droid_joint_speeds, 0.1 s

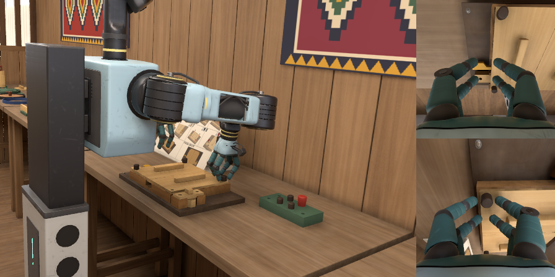R joints 83 9 -97 76 -90 74 66, 476 43 872, -4 13 -99, -100 -1 4, 28, tips 19 -21 130, 19 23 131, -19 14 129, -19 -14 128. L joints 91 79 -96 126 -93 85 -43, 382 300 934, 0 0 -100, 0 -100 0, 25, tips 18 20 131, 19 -21 131, -19 -21 131, -19 21 131. Torso joints 695. Base. Camera -428 -1058 1313, 59 78 -22, 80 -59 6

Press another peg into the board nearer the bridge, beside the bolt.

[0.02, -0.01, 0.01, 0.00, 0.02, 0.02, 0.01, 0.70, 0.000, 0.000, 0.000, 0.000, -0.023, -0.009, 0.000, 0.000, 0.000, 0.000, 0.000, 0.000, 0.00, 0.00, 0.00, -0.01, 0.00, 0.00, -0.01, 0.78, 0.000, 0.000, 0.000, 0.000, 0.000, 0.000, 0.000, 0.000, 0.000, 0.000, 0.000, 0.000, 0.001, 0.000, 0.000, 0.00]
